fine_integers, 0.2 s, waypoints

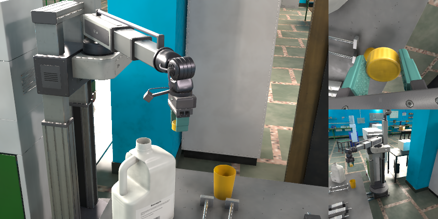R 504 -503 238, 0 0 -100, -45 89 0, 46. Base. Camera 684 -1627 773, -18 90 -39, 98 21 2
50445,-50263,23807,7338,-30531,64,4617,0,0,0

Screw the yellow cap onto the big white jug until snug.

50447,-50265,26635,7339,-30528,58,3630,-9,54,0
